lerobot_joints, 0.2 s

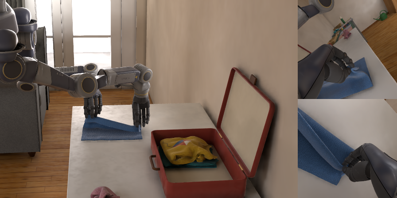R joints -30 70 -18 15 25 -78 -55, 555 107 43, -2 -45 -89, 3 89 -45, 0, tips 17 46 122, 22 58 126, 4 53 124, -12 49 121, -27 51 110. L joints 88 36 -89 95 99 -88 -84, 349 160 72, 0 -45 -89, 0 89 -45, 0, tips 13 -47 121, 27 -53 125, 3 -58 126, -13 -51 122, -27 -52 109. Torso joints 550. Base. Camera 349 -1740 858, 13 93 -35, 99 -13 2
{"right_j1.pos": -29.9, "right_j2.pos": 70.3, "right_j3.pos": -17.9, "right_j4.pos": 14.6, "right_j5.pos": 25.4, "right_j6.pos": -78.1, "right_j7.pos": -54.9, "right_grip.pos": 0, "right_thumb_x.pos": 17.3, "right_thumb_y.pos": 45.8, "right_thumb_z.pos": 122.0, "right_index_x.pos": 21.8, "right_index_y.pos": 57.7, "right_index_z.pos": 126.3, "right_middle_x.pos": 3.5, "right_middle_y.pos": 53.3, "right_middle_z.pos": 124.2, "right_ring_x.pos": -12.4, "right_ring_y.pos": 49.5, "right_ring_z.pos": 121.3, "right_little_x.pos": -27.2, "right_little_y.pos": 51.2, "right_little_z.pos": 109.7, "left_j1.pos": 88.0, "left_j2.pos": 36.0, "left_j3.pos": -89.3, "left_j4.pos": 95.1, "left_j5.pos": 99.4, "left_j6.pos": -88.1, "left_j7.pos": -83.9, "left_grip.pos": 0, "left_thumb_x.pos": 13.4, "left_thumb_y.pos": -46.5, "left_thumb_z.pos": 121.2, "left_index_x.pos": 26.5, "left_index_y.pos": -53.2, "left_index_z.pos": 124.8, "left_middle_x.pos": 2.6, "left_middle_y.pos": -58.1, "left_middle_z.pos": 125.8, "left_ring_x.pos": -12.7, "left_ring_y.pos": -50.9, "left_ring_z.pos": 122.1, "left_little_x.pos": -27.4, "left_little_y.pos": -51.6, "left_little_z.pos": 109.2, "t1.pos": 550.4, "forward.pos": 0.0, "left.pos": 0.0, "turn_left.pos": 0.0}

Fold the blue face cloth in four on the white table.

{"right_j1.pos": -29.7, "right_j2.pos": 69.9, "right_j3.pos": -17.9, "right_j4.pos": 15.1, "right_j5.pos": 25.3, "right_j6.pos": -78.2, "right_j7.pos": -55.0, "right_grip.pos": 0, "right_thumb_x.pos": 20.1, "right_thumb_y.pos": 74.3, "right_thumb_z.pos": 105.5, "right_index_x.pos": 19.7, "right_index_y.pos": 34.8, "right_index_z.pos": 115.5, "right_middle_x.pos": 4.6, "right_middle_y.pos": 45.2, "right_middle_z.pos": 120.6, "right_ring_x.pos": -12.4, "right_ring_y.pos": 49.4, "right_ring_z.pos": 121.4, "right_little_x.pos": -27.1, "right_little_y.pos": 51.2, "right_little_z.pos": 109.7, "left_j1.pos": 89.0, "left_j2.pos": 33.8, "left_j3.pos": -90.0, "left_j4.pos": 92.8, "left_j5.pos": 100.5, "left_j6.pos": -88.5, "left_j7.pos": -86.8, "left_grip.pos": 0, "left_thumb_x.pos": 19.5, "left_thumb_y.pos": -73.5, "left_thumb_z.pos": 105.5, "left_index_x.pos": 19.4, "left_index_y.pos": -36.6, "left_index_z.pos": 117.0, "left_middle_x.pos": 4.3, "left_middle_y.pos": -45.0, "left_middle_z.pos": 119.7, "left_ring_x.pos": -12.4, "left_ring_y.pos": -49.4, "left_ring_z.pos": 121.4, "left_little_x.pos": -27.3, "left_little_y.pos": -51.6, "left_little_z.pos": 109.2, "t1.pos": 550.4, "forward.pos": -0.1, "left.pos": 0.1, "turn_left.pos": 0.0}
